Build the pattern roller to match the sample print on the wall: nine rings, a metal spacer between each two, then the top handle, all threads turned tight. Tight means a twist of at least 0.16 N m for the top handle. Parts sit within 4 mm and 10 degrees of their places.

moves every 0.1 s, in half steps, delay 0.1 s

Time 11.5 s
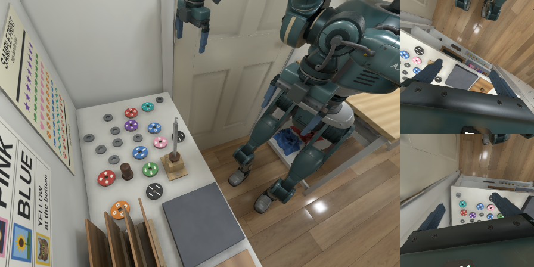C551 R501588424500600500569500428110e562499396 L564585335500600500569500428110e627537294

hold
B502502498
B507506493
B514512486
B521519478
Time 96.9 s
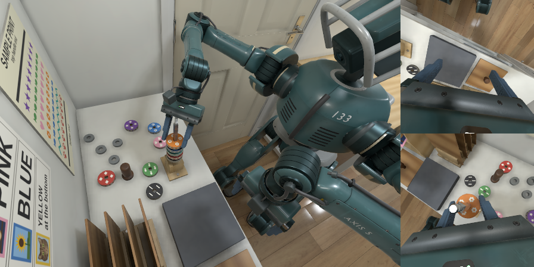C551 R493618334480584449407500537057e505577436 L546619287500600500561500420110e610575249

R500500500
hold
R504496510500500500507
R508494527
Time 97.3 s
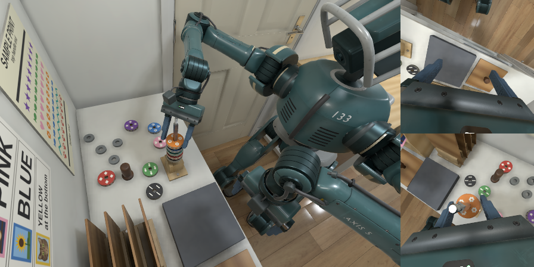C551 R493618334480584450407500537064e505577437 L546619287500600500561500420110e610575249

R504488544
R490478552500498500500
R456464547497498500486e522502540
R419452532497498500500
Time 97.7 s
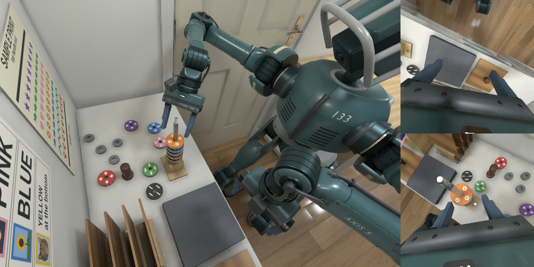C551 R488612345480583448407500536059e509579446 L546619287500600500561500420110e610575249

R393448517499496501500
R381454507499492501500
R382474500493484501500
R390502496489476502500
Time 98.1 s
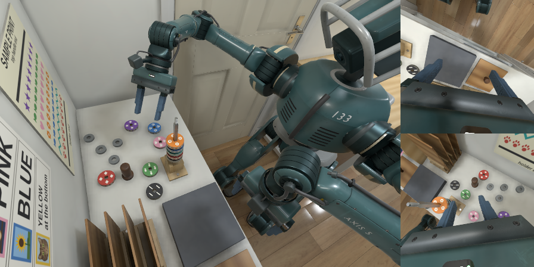C551 R466604347484582445405501530051e507578441 L546619287500600500561500420110e610575249

R406540493486470505500
R427576493484466503500
R441600493484466503500
R448614498486472502500
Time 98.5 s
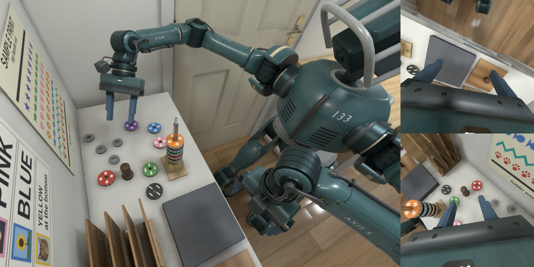C551 R448621346498575434400501504051e503585434 L546619287500600500561500420110e610575249

R455616497489478502500e481550458
R459620496490482501500e485552449
R468602491493486501500e486546445
R482572486496492501500
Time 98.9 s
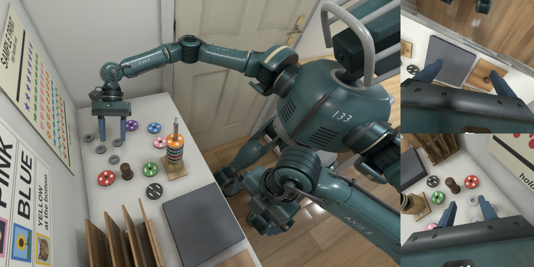C551 R440642345506571430400501492051e499596424 L546619287500600500561500420110e610575249

R495538486
R499516493
hold
hold
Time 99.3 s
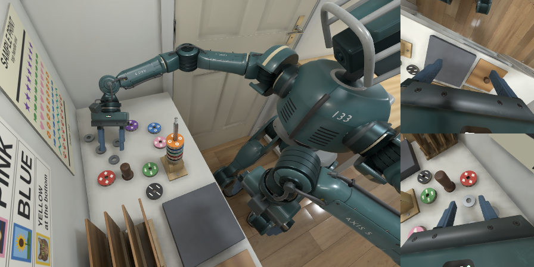C551 R440648343507571430400500491051e499599421 L546619287500600500561500420110e610575249

hold
R501510492
R503522482
R503532476
R501532477
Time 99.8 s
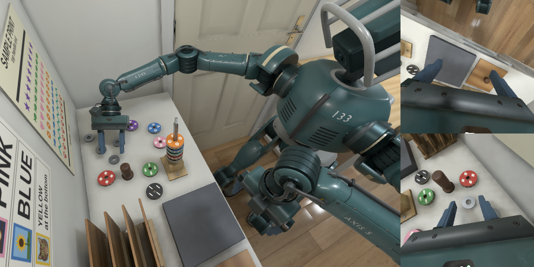C551 R440652340507571430400500491051e499601418 L546619287500600500561500420110e610575249

R500526484
R501518492500500500474
R500508497
hold
